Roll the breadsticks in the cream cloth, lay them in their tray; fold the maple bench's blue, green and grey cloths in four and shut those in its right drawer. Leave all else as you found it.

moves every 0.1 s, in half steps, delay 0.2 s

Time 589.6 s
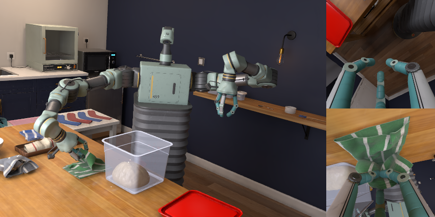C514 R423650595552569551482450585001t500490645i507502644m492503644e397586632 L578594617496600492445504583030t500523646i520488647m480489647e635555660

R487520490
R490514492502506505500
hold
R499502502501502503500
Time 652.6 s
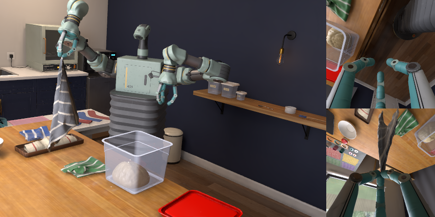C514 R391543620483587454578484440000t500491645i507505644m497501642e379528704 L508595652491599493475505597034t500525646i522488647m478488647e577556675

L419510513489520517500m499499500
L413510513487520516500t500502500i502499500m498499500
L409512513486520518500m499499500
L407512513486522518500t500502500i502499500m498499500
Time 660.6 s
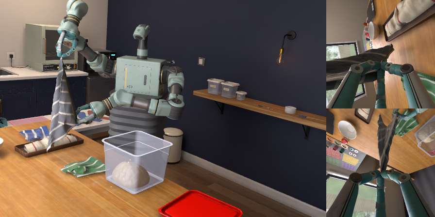C514 R391543620483587454578484440000t500491645i507505644m497501642e379528704 L406623633417547468519576562000t500509643i508497643m493497643e524603660

hold
hold
Lm510505495
hold
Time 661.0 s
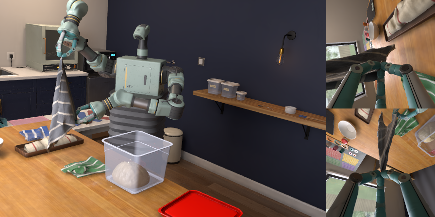C514 R391543620483587454578484440000t500491645i507505644m497501642e379528704 L406623633417547468519576562000t500508643i508496644m493497643e524603660

Li488506493m510505494
Lt500493497
hold
hold
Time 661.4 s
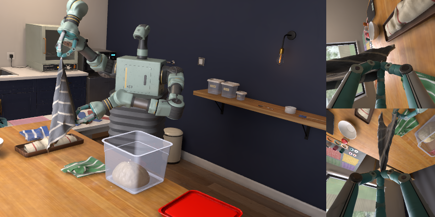C514 R391543620483587454578484440000t500491645i507505644m497501642e379528704 L406623633417547468519576562000t500508644i508497644m494497643e524603660

Lt500493496
Li487506493m511505494
hold
hold
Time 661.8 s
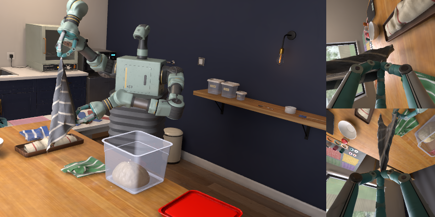C514 R391543620483587454578484440000t500491645i507505644m497501642e379528704 L406623633417547468519576562000t500508644i508497644m494497643e524603660

Lt500492496
hold
L504494506501500498500
L507492509
L512488513503498497500
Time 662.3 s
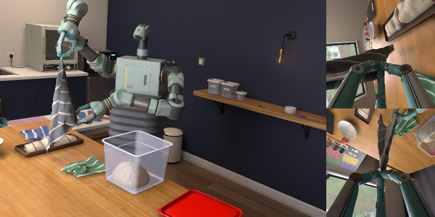C514 R391543620483587454578484440000t500491645i507505644m497501642e379528704 L406623633417547468519576562000t500507644i508496645m493497644e524603660

R503498503501498503500 L517488517504498495500
L520484521505498493500e508488497
L520484525505498493500
R500498504 L522482526505498493500
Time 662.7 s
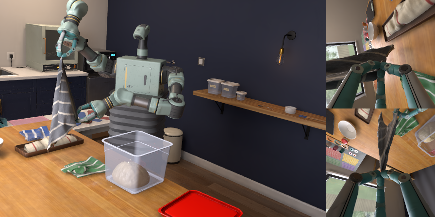C514 R391543620482587454579484440000t500491645i507505644m497501642e379528704 L408621635419549468520574564000t500507644i508496645m493497644e525601659

R500498504502498501500 L521480528506498491500
L524478527506498491500
R500498504501498503500 L523478529506498490500
R503498503501498503500 L525478529506496490500i486507492
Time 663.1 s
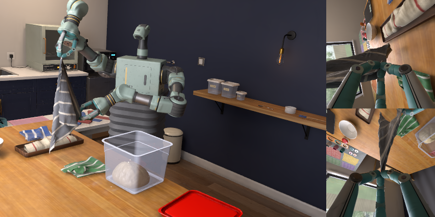C514 R391543620482587454579485441000t500491645i507505644m497501642e379527704 L411619639421553469522572566000t500507644i508496645m493497644e527598658

R503498503 L525478529506496490500
R500498504501498503500 L525478529506496490500m512506493
L524476527506498490500
R500500504501496503500 L523476529506498490500
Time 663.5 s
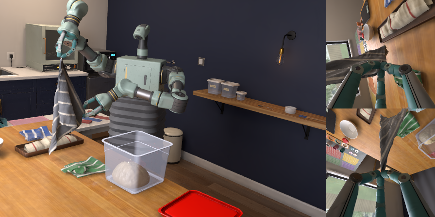C514 R391543620482587455580486442000t500491645i507505644m497501642e379527704 L415616643425558470525568569000t500507644i508497645m493498644e528593657

R500500504 L523474529509496488500t500492496
R500500504502496501500 L524472531509496488500
R499500504504496501500 L526470532510496487500
L528468533510496485500
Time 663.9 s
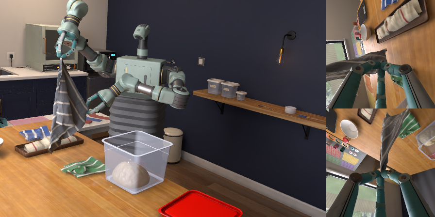C514 R390544621482587455581488443000t500491645i507505644m497501642e379527704 L418613647429564471527563572000t500507644i508497645m494498644e529586656

R499498504503496503500 L528466533511494483500
R499498504 L527464534511494483500
R499498504503496503500 L525464534511494483500
R497498503 L523466533509494482500
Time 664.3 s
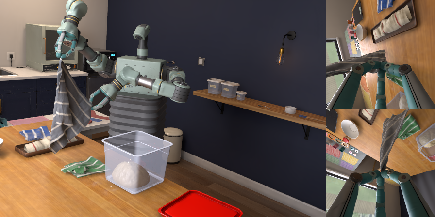C514 R390544621482588456583490444000t500491645i507505644m497501642e379527704 L422608652435571473530557577000t500507644i508497645m494498644e528578656

R499498504503496503500 L522468530508494484500t500491495
R499500504 L521470528508494484500
R499500504503498503500 L520474525508494486500
L518476520506496490500
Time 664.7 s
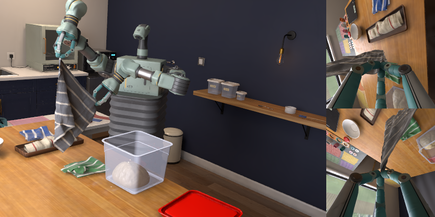C514 R389544621481588457584492446000t500491645i507505644m497501642e380527704 L426603657443578475532549581000t500507644i508497645m494498644e526569656

R500498504502498501500 L513482516506498491500
L509488510
hold
hold
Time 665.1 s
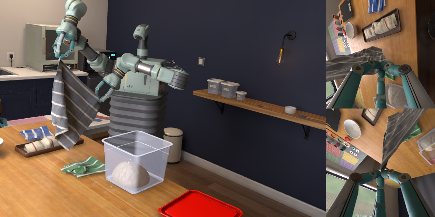C514 R389544621481589458584493447000t500491645i507505644m497501642e380527704 L429600660448582477534544583000t500507644i508497645m494498644e525564656

hold
hold
hold
hold
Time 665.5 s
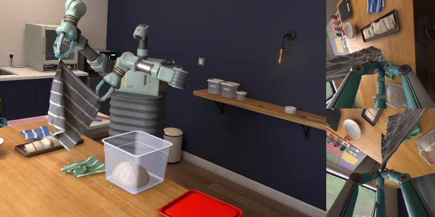C514 R388544621481589458585493447000t500491645i507505644m497501642e380527704 L429600661449583477534544583000t500507644i508497645m494498644e525564656

hold
hold
hold
hold
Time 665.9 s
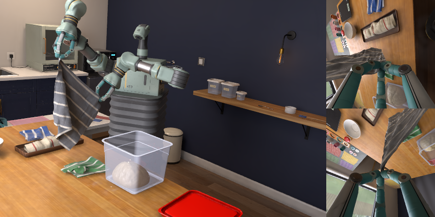C514 R388544621481589458585493447000t500491645i507505644m497501642e380527704 L429600661449583477534544583000t500507644i508497645m494498644e525564656

hold
R502498505
hold
hold
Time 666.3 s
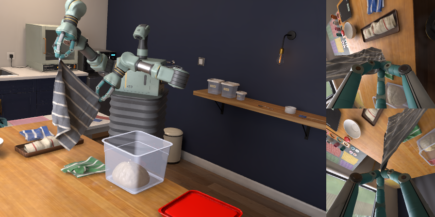C514 R388544621481589458585493447000t500491645i507505644m497501642e380527704 L429600661449583477534544583000t500507644i508497645m494498644e525564656

hold
hold
hold
hold
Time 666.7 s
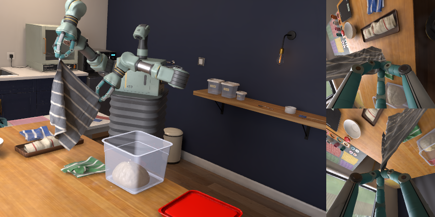C514 R388544621481589458584493447000t500491645i507505644m497501642e380527704 L429600661449583477534544583000t500507644i508497645m494498644e525564656

hold
hold
hold
hold
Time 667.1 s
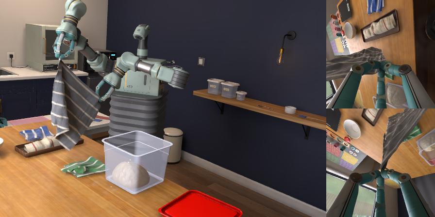C514 R388544621481589458585493447000t500491645i507505644m497501642e380527704 L429600661449583477534544583000t500507644i508497645m494498644e525564656

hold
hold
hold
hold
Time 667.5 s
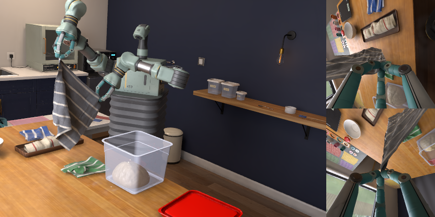C514 R388544621481589458585493447000t500491645i507505644m497501642e380527704 L429600661449583477534544583000t500507644i508497645m494498644e525564656

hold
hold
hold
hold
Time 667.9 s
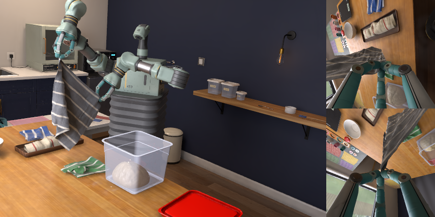C514 R388544621481589458584493447000t500491645i507505644m497501642e380527704 L429600661449583477534544583000t500507644i508497645m494498644e525564656

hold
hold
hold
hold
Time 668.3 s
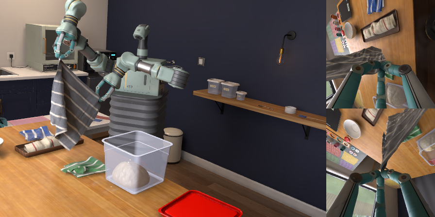C514 R388544621481589458585493447000t500491645i507505644m497501642e380527704 L429600661449583477534544583000t500507644i508497645m494498644e525564656

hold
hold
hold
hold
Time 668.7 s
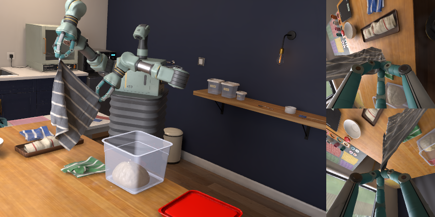C514 R388544621481589458585493447000t500491645i507505644m497501642e380527704 L429600661449583477534544583000t500507644i508497645m494498644e525564656

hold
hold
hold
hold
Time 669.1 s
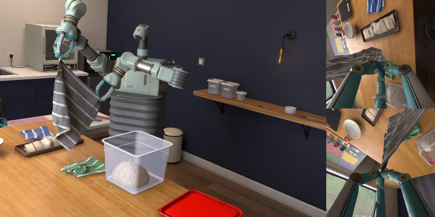C514 R388544621481589458585493447000t500491645i507505644m497501642e380527704 L429600661449583477534544583000t500507644i508497645m494498644e525564656

L503496503500498500500
R501498503 L504492506501498498500
R501498503502500501500 L507486509503498497500
R501500503 L509478514504498495500
R501500503502498501500 L510472517506496491500e490482503
R500500504501498503500 L514466519506496490500
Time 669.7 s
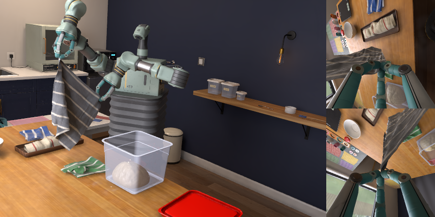C514 R388544621481589459585494447000t500491645i507505644m497501642e380527704 L429599661450584478533542584000t500507644i508497645m494498644e525562657

R499500504501496503500 L515462521506496490500
R497502503504496501500 L517460522507496488500
R497502503504496501500 L517458522507494488500
R499502502 L517458522508494486500
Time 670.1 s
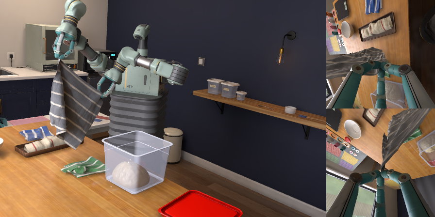C514 R388545621480589459585495448000t500491645i507505644m497501642e380527704 L431594664455587480534538586000t500507644i508497645m494498644e523557658

R499502502504496501500 L517460522508494486500
R499502502504496501500 L516462524508494486500
R497504503504496501500 L515466521508494486500
R497504503504498501500 L513470520508494486500
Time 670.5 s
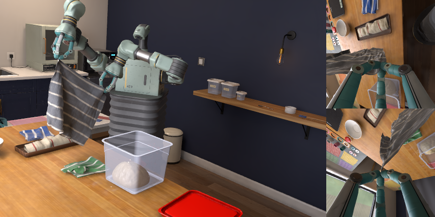C514 R387546621481590461586496450000t500491645i507505644m497501642e381527703 L434588667462591482534531589000t500507644i508497645m494498644e521550660

R497504503504498501500 L512476518508494486500
R499506502504496501500 L510482517507496488500
R499510502504496501500 L509486514507496488500
R497518501506496502500 L508490512507496488500
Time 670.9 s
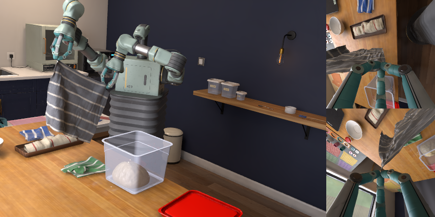C514 R386547621481591462587498451000t500491645i507505644m497501642e382527703 L436584670470594485533525591000t500507644i508497645m494498644e519544662

R497524501506496502500 L506490511507494488500
R497530501506496502500 L506492511507494488500
R497534501506496502500 L506492511507496488500
R496538500506496500500 L506492511507496488500
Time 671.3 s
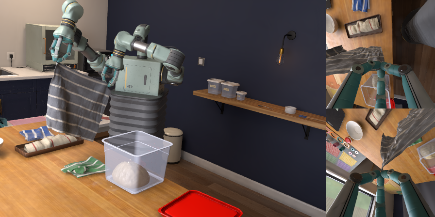C514 R386550620481592465588501453000t500491645i507505644m497501642e381528702 L437583672477597489532519593000t500507644i508497645m494498644e517541663

R497540501506496500500 L507492509507496488500
R497540501506496500500 L505494509506496490500
R497542501506496500500 L505494509506496490500
R497540501506496500500 L503494508506496490500
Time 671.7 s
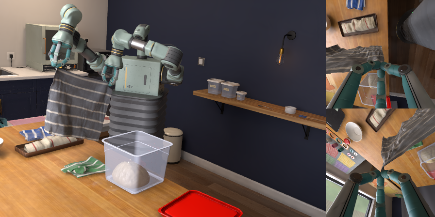C514 R385556620481593467589503455000t500491645i507505644m497501642e379532701 L438582673483598492531513594000t500507644i508497645m494498644e514539664

R497538501506498500500 L502494505504496489500
R499538502506500500500 L502496505504498491500
R499538504506500500500 L500498504503498493500
R499538504506500500500 L500498504503498493500
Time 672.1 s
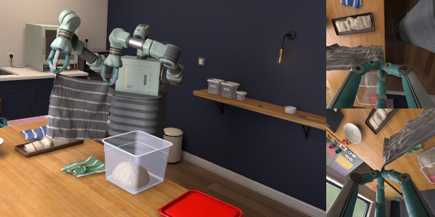C514 R384563620481594470590504457000t500491645i507505644m497501642e377535700 L438581674489599495529508595000t500507644i508497645m494498644e512537666

R499540502507500498500 L500496504503496493500
R499542502 L500496504503498493500
R499542502507500498500 L500496504505498493500
R499540504506500500500 L502498507505498493500
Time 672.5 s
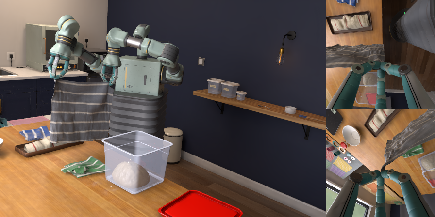C514 R383570620481595474590506457000t500491645i507505644m497501642e376539699 L438581674494600497528505596000t500507644i508497645m494498644e509536667

R499538504506502500500
R501534503506502500500 L500498504502498494500
R501530503 L501496503502498494500
R501526503504500500500
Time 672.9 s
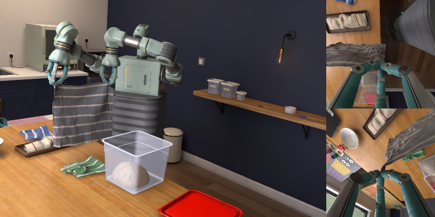C514 R382577620482596477590507457000t500491645i507505644m497501642e375542698 L438581675497600499527501596000t500507644i508497645m494498644e508535667

R501518503 L503496503
R501510503502500501500
R503504503
L503498503
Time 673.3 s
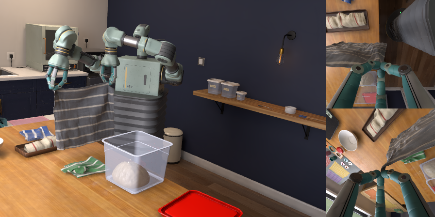C514 R382581620482596480590508457000t500491645i507505644m497501642e374544697 L437581675500600500526500596000t500507644i508497645m494498644e507534668

hold
hold
hold
hold
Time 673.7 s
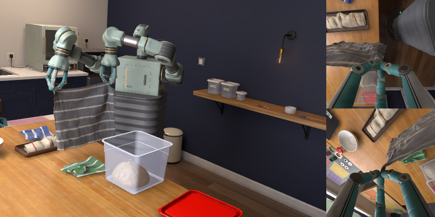C514 R382582620481596480590508457000t500491645i507505644m497501642e374544697 L438581675500600500526500596000t500507644i508497645m494498644e507534668

hold
hold
hold
hold
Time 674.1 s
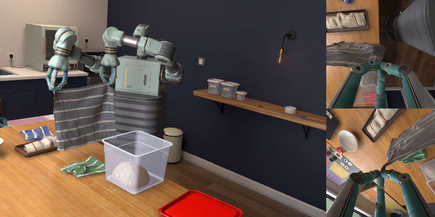C514 R382582620481596480590508457000t500491645i507505644m497501642e374544697 L437581675500600500526500596000t500507644i508497645m494498644e506535668

hold
hold
hold
hold
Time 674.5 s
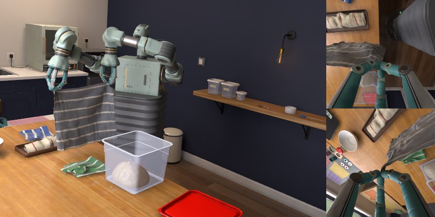C514 R382582620481596480590508457000t500491645i507505644m497501642e374544697 L437581675500600500526500596000t500507644i508497645m494498644e506535668

hold
hold
hold
hold
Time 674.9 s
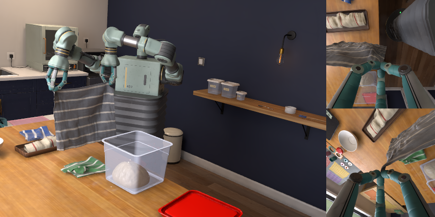C514 R382582620481596480590508457000t500491645i507505644m497501642e374544697 L437581675500600500526500596000t500507644i508497645m494498644e506535668

hold
R507498498 L505498498
R509498495496500499500 L509498493
R513498488494500498500 L511498487
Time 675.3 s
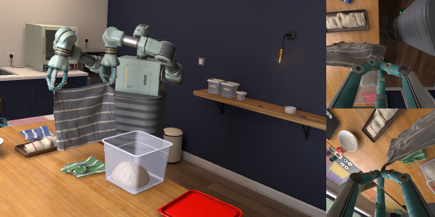C514 R382582620481596480590508457000t500491645i507505644m497501642e375544697 L437581675500600500526500596000t500507644i508497645m494498644e507535668

R515498484492498499500 L516500483
R517498479492498499500 L517500479
R518498477490498498500 L521500474
R519496473488500497500 L522500472
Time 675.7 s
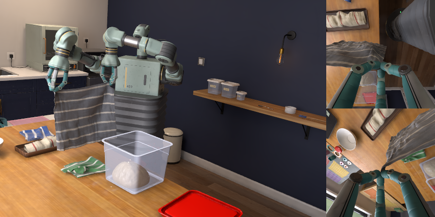C514 R384582617482596477590506457000t500491645i507505644m497501642e376545696 L439581673500600500527500596000t500507644i508497645m494498644e508535667

R522498472488500497500 L523500470
R523498470486498497500 L523500468
R523500468486498497500 L524502467
R524498467486498499500 L525502465
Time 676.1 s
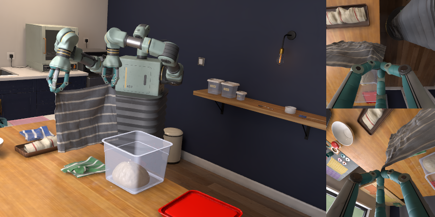C514 R386582612484595472590503457000t500491645i507505644m497501642e378547694 L442582668499600500527500596000t500507644i508497645m494498644e512535667

R524498467486498499500 L522502466
R523498468486498499500 L524502467
R523500470486498497500 L524502467
R522500472486498497500 L523502468
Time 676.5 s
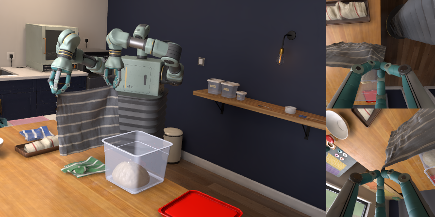C514 R390582606486592464591498458000t500491645i507505644m497501642e380549693 L445582662499600500526500596000t500507644i508497645m494498644e515535666

R522500472488498497500 L521502469
R519500473488500497500 L519502473
R518500477490500498500 L518504477
R514500480490500498500 L514504480
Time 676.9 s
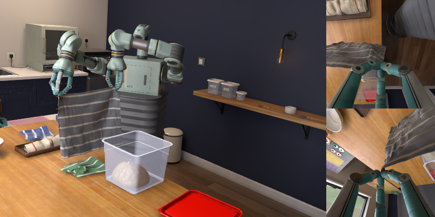C514 R393583601488590458591493459000t500491645i507505644m497501642e382551691 L449583657499600500526500596000t500507644i508497645m494498644e518536665

R512500485 L513504484
R510500491494498500500 L509502488
R509500495 L507504492e498512495
R504504500 L505506498e496514494
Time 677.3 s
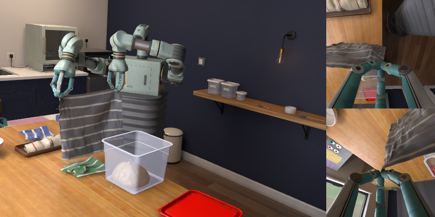C514 R395583597488588454591491460000t500491645i507505644m497501642e383552690 L451584653499600500526500596000t500507644i508497645m494498644e520536665

R504506501498500499500 L502508501e494516493
R500510504 L500510504
R500512506 L500514506
R497516507 L499516508
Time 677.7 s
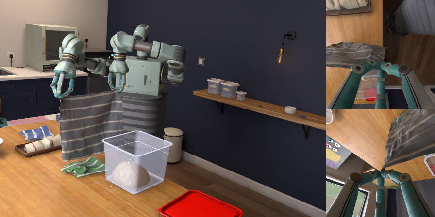C514 R396584596489587452591490460000t500491645i507505644m497501642e383553690 L451585652500600500526500596000t500507644i508497645m494498644e520538664

R496518509 L497518507
R496518509 L497518507
R496518509 L496518509
R496516511 L494516510
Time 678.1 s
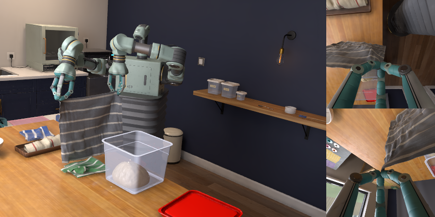C514 R395587597489587452591490460000t500491645i507505644m497501642e380556690 L451588653500600500526500596000t500507644i508497645m494498644e520540663

R493514512502500501500 L493514512
R490512515 L490514515
R488512519 L489512517
R485512522504500500500 L486512520
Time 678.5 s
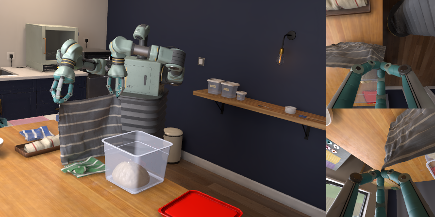C514 R394590598489587453591490460000t500491645i507505644m497501642e378557691 L450591654500600500526500596000t500507644i508497645m494498644e519542663

R484512524 L483512521
R482512525504500500500 L482512525
R482512525504500501500 L481512527
R479512526506502502500 L481512527
